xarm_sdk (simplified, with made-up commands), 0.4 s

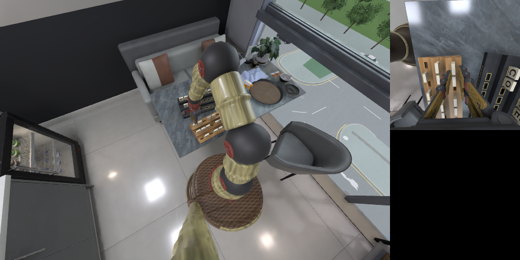R 519 14 129, 0 -1 -100, 98 20 0, 19. Base. Camera 35 173 1017, 41 -14 -90, -31 -95 0
arm.set_servo_cartesian([518.6, 14.0, 128.6, 179.9, 0.4, 101.3])
arm.set_gripper_position(123)
base.move(0.0, 0.0, 0.0)

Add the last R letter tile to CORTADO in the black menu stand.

arm.set_servo_cartesian([513.7, 14.7, 124.6, 180.3, 0.3, 101.5])
